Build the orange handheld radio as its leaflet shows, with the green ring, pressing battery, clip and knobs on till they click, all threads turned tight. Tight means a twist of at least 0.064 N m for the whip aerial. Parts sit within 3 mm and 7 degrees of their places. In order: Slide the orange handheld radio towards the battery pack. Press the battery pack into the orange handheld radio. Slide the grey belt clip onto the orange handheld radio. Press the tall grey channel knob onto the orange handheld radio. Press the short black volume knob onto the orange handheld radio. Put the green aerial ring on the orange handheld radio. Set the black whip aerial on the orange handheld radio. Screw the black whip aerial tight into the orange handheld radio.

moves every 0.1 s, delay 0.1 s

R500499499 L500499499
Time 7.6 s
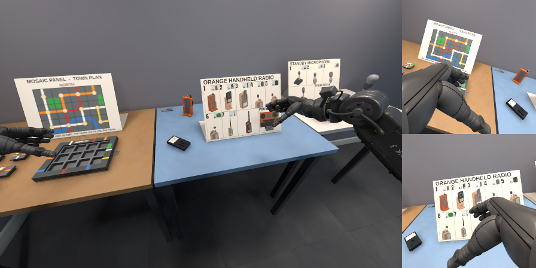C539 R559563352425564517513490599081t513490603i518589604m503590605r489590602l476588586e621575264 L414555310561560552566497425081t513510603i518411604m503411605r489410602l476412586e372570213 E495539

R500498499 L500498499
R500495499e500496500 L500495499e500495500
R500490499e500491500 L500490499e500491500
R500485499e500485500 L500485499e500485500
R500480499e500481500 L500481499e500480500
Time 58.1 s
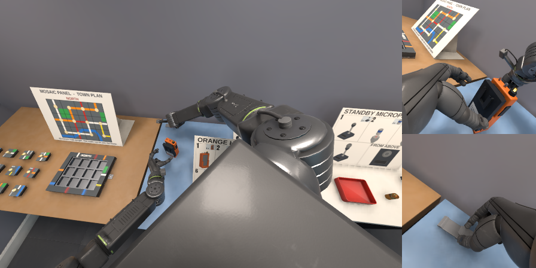C557 R457680383479598501504500600008t514524604i513551605m505538553r492536547l482535543e519589336 L454662323542543580588501453070t513502605i520420606m505419605r491466556l482467550e422614219 E455557

Rt501500500i500499500
Rt500499500i500501500
Rt500498500i500501500
Rt500498500i500502500
Rt500498500i500502500
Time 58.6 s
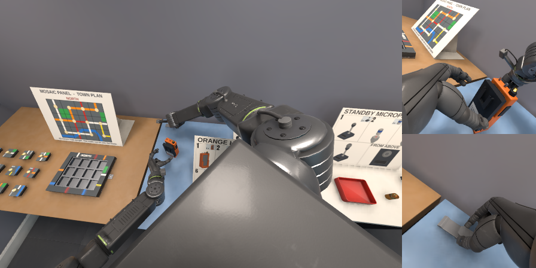C557 R457680383479598501504500600011t514522605i513553606m505538553r492536547l482535543e519589336 L454662323542543580588501453070t513502605i520420606m505419605r491466556l482467550e422614219 E455557

Rt500493500i500509500m500499503r500498502l500499503
Rt499492500i500510500m500498504r500498503
Rt499494500m500498506r500499505l500499505
Rm500500505r500499504
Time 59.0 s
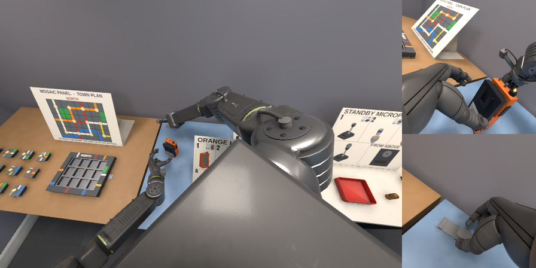C557 R457680383479598501504500600020t514516605i513561606m505537555r492534549l482534545e519589336 L454662323542543580588501453070t513502605i520420606m505419605r491466556l482467550e422614219 E455557

Rm500501505
Rr500500502l500500501
Rr500500502l500500501
Rm500500501r500500502l501499502
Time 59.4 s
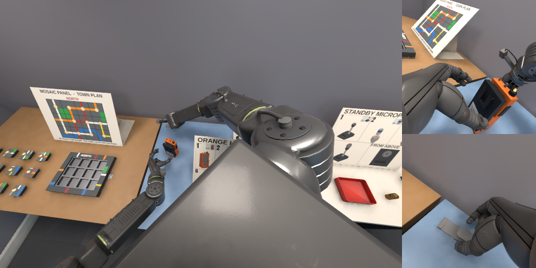C557 R457680383479598501504500600025t513514605i513564606m505537562r492534554l482534549e519589336 L454662323542543580588501453070t513502605i520420606m505419605r491466556l482467550e422614219 E455557

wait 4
R501500498500501500500
R501501497500502500500
R502502497500503500500
R502502497500503500500
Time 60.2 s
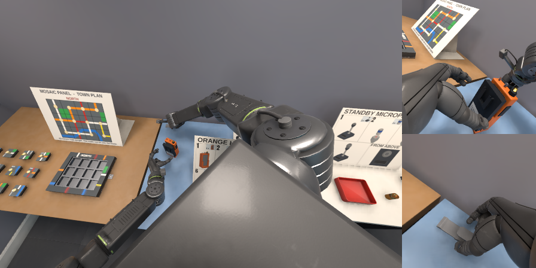C557 R457680383479598501505500600024t513514605i513564606m505537562r492534555l482533550e519590336 L454662323542543580588501453070t513502605i520420606m505419605r491466556l482467550e422614219 E455557

R502501497500503500500
R501500498
hold
hold
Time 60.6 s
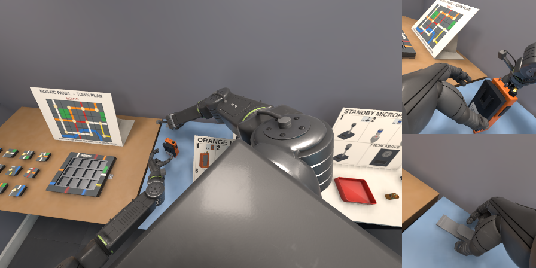C557 R457681382479598501509500600024t513514605i513564606m505537562r492534555l482533550e519590335 L454662323542543580588501453070t513502605i520420606m505419605r491466556l482467550e422614219 E455557

hold
Rt500506500i500494500
hold
Rt500506500i500494500
Rt500505500i500493500
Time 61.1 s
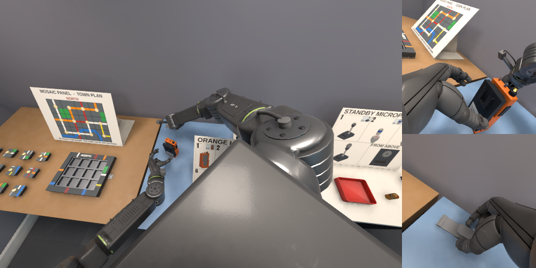C557 R457681382479598501509500600016t513519605i513559606m505537562r492534555l482533550e519590335 L454662323542543580588501453070t513502605i520420606m505419605r491466556l482467550e422614219 E455557

Rt500505500i500493500
Rt499505500i500493500
Rt500505500i501493500
Rt500503499i501495499
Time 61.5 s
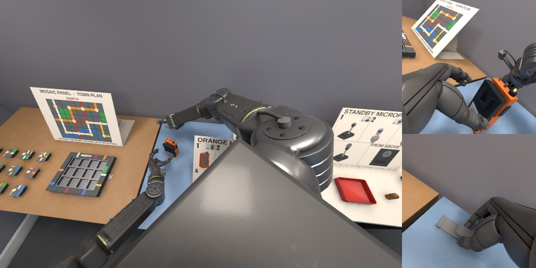C557 R457681382479598501509500600010t513523605i513553606m505537562r492534555l482533550e519590335 L454662323542543580588501453070t513502605i520420606m505419605r491466556l482467550e422614219 E455557

Rt501508497i502490496m500500499r500500499l500500499
Rt501514495i502485494m500500497r500500497l500500498
Rt501516495i502485494
Rt501517495m500500497l501500498
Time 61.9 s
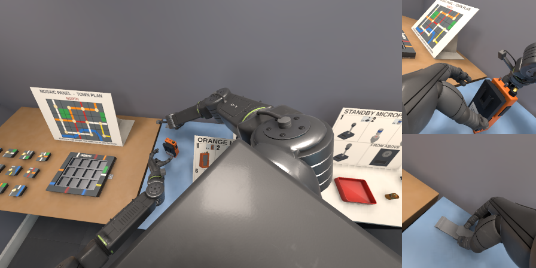C557 R457681382479598501509500600008t513523604i513550605m505537560r492534553l482533549e519590335 L454662323542543580588501453070t513502605i520420606m505419605r491466556l482467550e422614219 E455557

Rt502516495m500500497r500500498l501500498
Rr500500498
Rm500500497r500500498l500500498
hold
Rt502515496m500500498r500500498l500500498
Rm500500498
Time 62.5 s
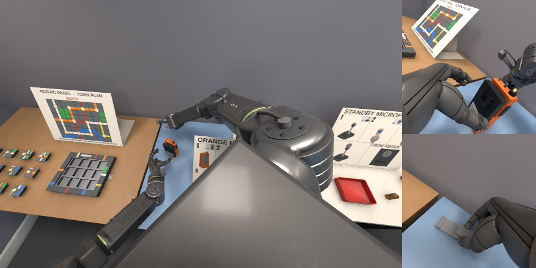C557 R457681382479598501509500600008t513524604i513551605m506537556r492533550l483533546e519590335 L454662323542543580588501453070t513502605i520420606m505419605r491466556l482467550e422614219 E455557

hold
hold
R500496498t502516495m500501498r499501499l500501499
R500492498
R500485499
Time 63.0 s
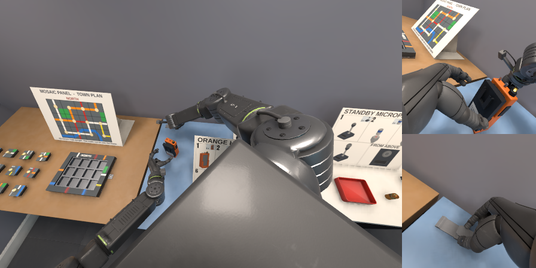C557 R457681382480598501509500600008t513523604i513551605m506537554r492533549l482533544e519590335 L454662323542543580588501453070t513502605i520420606m505419605r491466556l482467550e422614219 E455557

R500478499
R501479499
R501486498
hold
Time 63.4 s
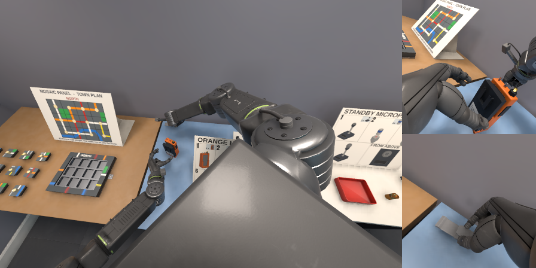C557 R457674382479598502509500600008t513524604i513551605m506538552r491534548l482534544e522586338 L454662323542543580588501453070t513502605i520420606m505419605r491466556l482467550e422614219 E455557

hold
R500499499
hold
Li499499500m500501500
Lt500502500i498497500m500512498
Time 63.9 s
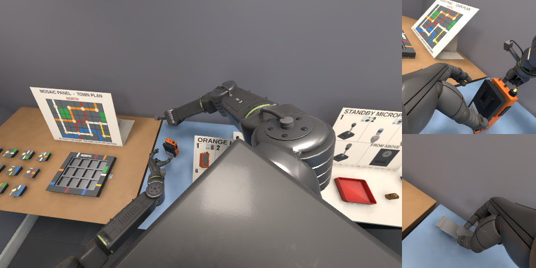C557 R457673382479598501509500600008t513524604i513551605m506538552r491534548l482534544e523586338 L454662323542543580588501453070t513502605i520419606m505419605r491466556l482467550e422614219 E455557

Lt500505499i495494499m499533485
Lt500507499i494493499m500538469
Lt500506499i495495499m501528462
Lt500504499
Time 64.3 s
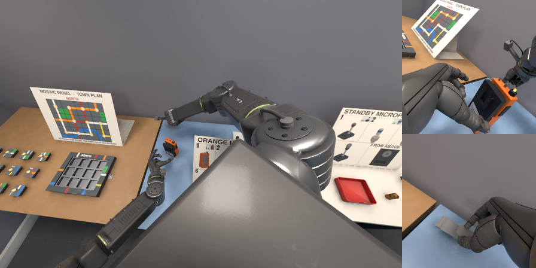C557 R457673382479598501509500600008t513524604i513551605m506538552r491534548l482534544e523586338 L454662323542543580588501453061t513508604i515412604m504457582r491466556l482467550e422614219 E455557

hold
Lm500501496
hold
hold
hold
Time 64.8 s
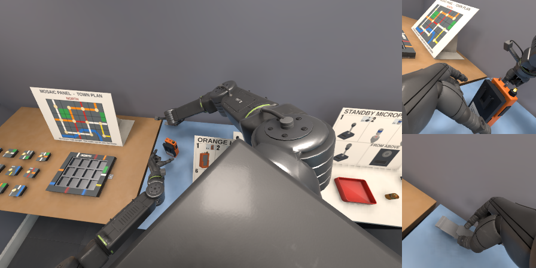C557 R457673382479598501509500600008t513524604i513551605m506538552r491534548l482534544e523586338 L454662323542543580588501453060t513511603i513413604m505463563r491466556l482467550e422614219 E455557

hold
R499490490500506502500 L487490501500505503500t500491502i500504501
R498481482499512503500 L473479504499510507500t500486501i500510501
R499477477497521506500 L459466511499519512500t500485501i500512500
R500478475494529510500 L452458516500526516500t500489500
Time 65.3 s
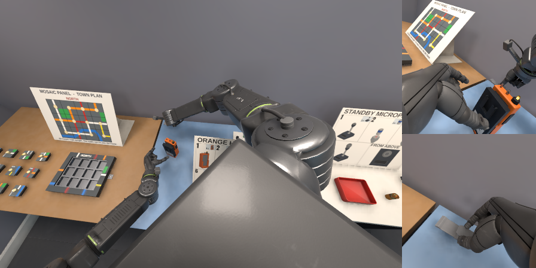C557 R457670379477597503518501598008t513524604i513551605m506538552r491534548l482534544e524585339 L449658324545546576584505447045t513500605i513421606m505463563r491466556l482467550e418611218 E455557

R503479476490533513500 L451450517503530518500t500490500i500508499
R505479477487533515500 L455445515507530518500t500494500
R507479479484531516500 L468441508512528518500t500496500i500506500
R509478480482529516500e519492505 L481441500517524518500t500494499i500507500m500500499r500500499
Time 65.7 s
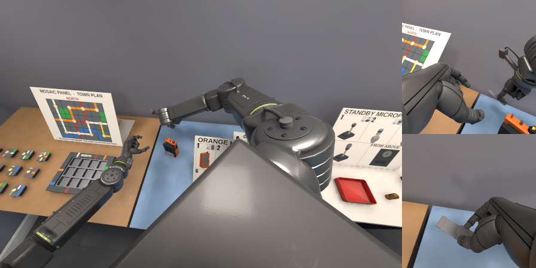C557 R458662371463593503552519583008t513524604i513551605m506538552r491534548l482534544e528584340 L433640330559554561558525422030t513489605i513431605m505463563r491466556l482467550e402597219 E455557

R510477481480528516500 L500451491523515518500t500499500i500502500m500501500r501500500
R509476481478526517500 L516464488527506516500t500492499i500510499m500500499r500500499
R509476482476525517500 L526482494525499511500t500502500i500498500m500500501r500500501
R509476483474525517500 L527497504519496506500
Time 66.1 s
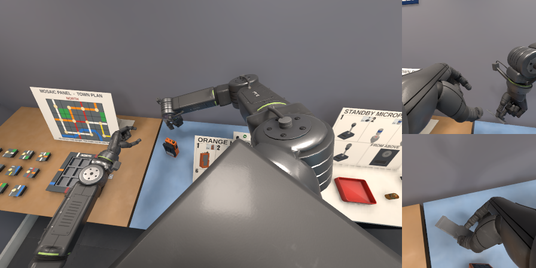C557 R460654364444583497569548554008t513524604i513551605m506538552r491534548l482534544e537581342 L435624329559549564535556425020t513484604i513439605m505464562r492466555l482467550e411608210 E455557

R507475484472524516500 L519504507511496503500
R505475483471523515500 L510504505
R502475482471522514500 L503501501502499500500
R500475481470521514500 Lr500500499
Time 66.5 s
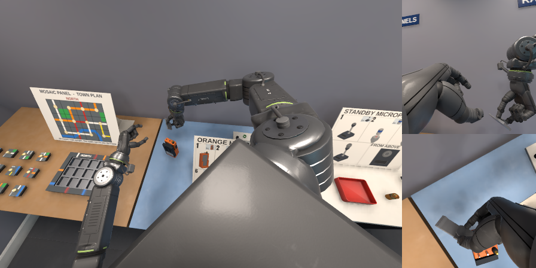C557 R461644357426566491566575507008t513524604i513551605m506538552r491534548l482534544e548578341 L440624331555543572535566434027t513488604i513433605m505463563r492466556l482467550e430620211 E455557

R496476480469521513500
R493478480468521512500 L500499498
R487480479468520510500
R481483478469519509500
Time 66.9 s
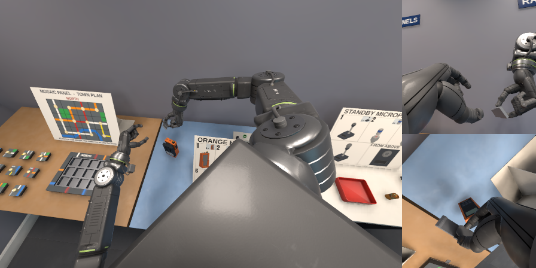C557 R460637351415552490553578467008t513524604i513551605m506538552r491534548l482534544e552577341 L440624331555543572535566434027t513488604i513433605m505463563r492466555l482467550e431620211 E455557

R476488479473516508500
R476492481479512506500
R483496487487507503500
hold
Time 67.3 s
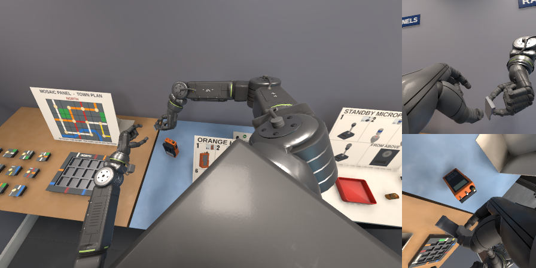C557 R452633345410542491537567436008t513524604i513551605m506538552r491534548l482534544e551581340 L440624331555543572535566434027t513488604i513433605m505463563r492466555l482467550e431620211 E455557

R498499497498501501500
hold
hold
L506502506499501500500
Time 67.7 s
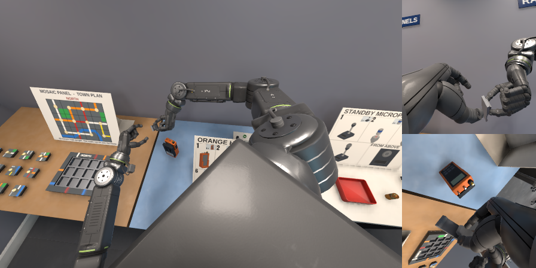C557 R450632344409541492535565433008t513524604i513551605m506538552r491534548l482534544e550582339 L440624331555543572535566434027t513488604i513433605m505463563r492466555l482467550e431620211 E455557

L511506512497501500500
L513508515497501500500
L512507514497501501500
L511507512e504498515
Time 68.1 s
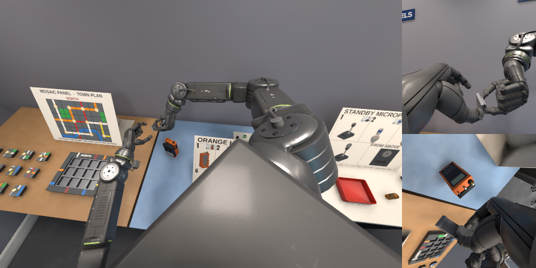C557 R450632344409541492535565433008t513524604i513551605m506538552r491534548l482534544e550582339 L444627335556545570534565432027t513488604i513433605m505463563r492466555l482467550e432620215 E455557

L509506509e506499513
L506504505500500500500e506500509
hold
hold
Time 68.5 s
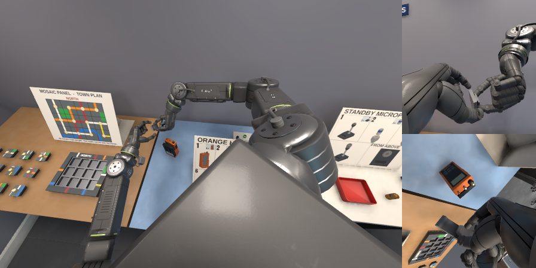C557 R450632344409541492535565433008t513524604i513551605m506538552r491534548l482534544e550582339 L446629339556546569533564431027t513488604i513433605m505463563r492466555l482467550e434619219 E455557

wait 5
L500498498
hold
L500499498
hold
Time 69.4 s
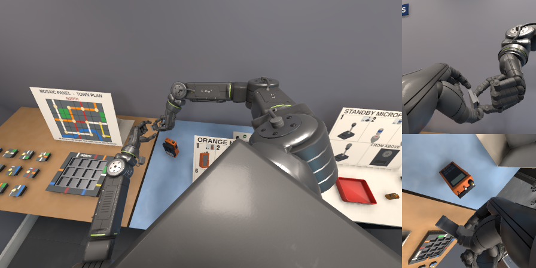C557 R450632344409541492535565433008t513524604i513551605m506538552r491534548l482534544e550582339 L447629339556546569533564431027t513488604i513433605m505463563r492466555l482467550e434619219 E455557

hold
Lt500495500i500505500
hold
Lt500495500
Lt500496500i500504500
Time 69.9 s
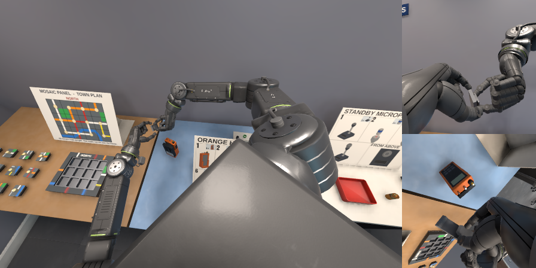C557 R450632344409541492535565433008t513524604i513551605m506538552r491534548l482534544e550582339 L447629339556546569534564431019t513483604i513438605m505463563r492466555l482467550e434619219 E455557

Lt500496500i500504500
Li500504500
Lt500497500i500504500
Lt500497500i500504500
Lt500496500i500499500
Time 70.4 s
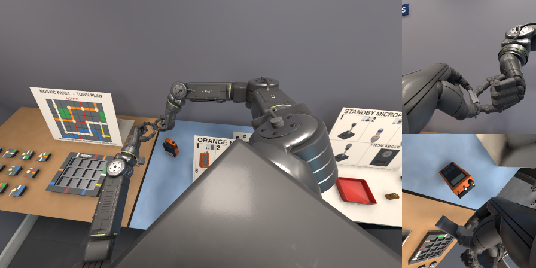C557 R450632344409541491535565433008t513524604i513551605m506538552r491534548l482534544e550582339 L447629339556546569534564431014t513479604i513442605m505463563r492466555l482467550e434619219 E455557

hold
Li500505499m500500499
Lt500494498i500510498m500500497r500499498l500500499
Lt500493498i501511498r500500497l501500498
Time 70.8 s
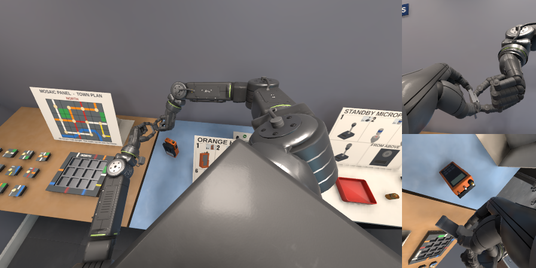C557 R450632344409541491535565433008t513524604i513551605m506538552r491534548l482534544e550582339 L447629339556546569534564431012t513477604i513442605m505463562r492466555l482467549e434619219 E455557

Lt500492498m500500497
Lm500500497r500500498l501500498
Lr500500498l500500498
Lt501491498m500500497r500500498
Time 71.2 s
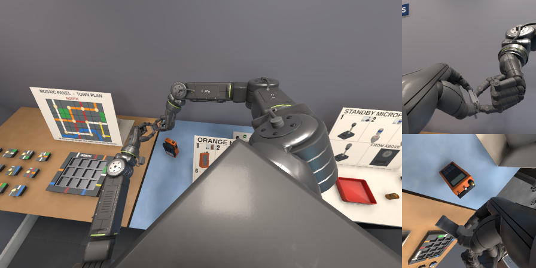C557 R450632344409541491535565433008t513524604i513551605m506538552r491534548l482534544e550582339 L447629339556546569534564431012t513477604i513443605m505463558r492466552l483467547e434619219 E455557

Lr500500498l500500498
hold
Lt501492498m500500498r500500498l500499498
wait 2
Rt500508498i501493498 Lm500499498r500499499l500499499
